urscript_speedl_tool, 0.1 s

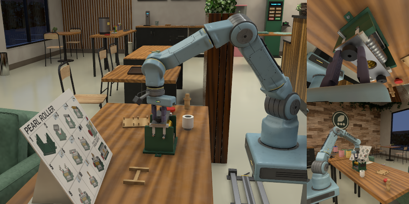R 7 401 1198, 1 100 0, -85 1 53, 29. Base. Camera 547, 0 27 96, 100 0 0

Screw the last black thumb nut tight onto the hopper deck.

speedl(in_tool([-0.032, 0.001, 0.001, -0.06, 0.04, 2.10]), a=5)
rq_move(254)
set_base([0.000, 0.000, 0.00])
